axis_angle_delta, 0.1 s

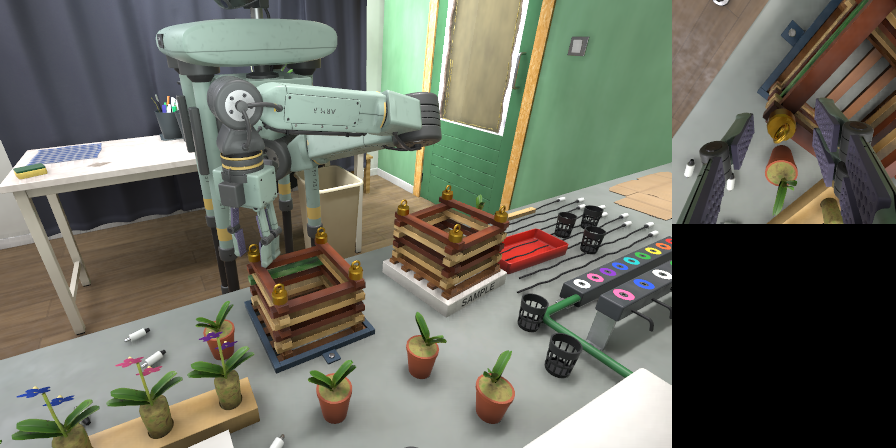R 538 -165 137, 0 0 -100, 77 64 0, 49. Base. Camera 1097 -298 471, -79 41 -46, 47 88 -1

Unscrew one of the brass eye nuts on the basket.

position: 0.0 0.0 0.0; rotation: -0.51 -0.42 0.75 0.2; gripper: 3.6
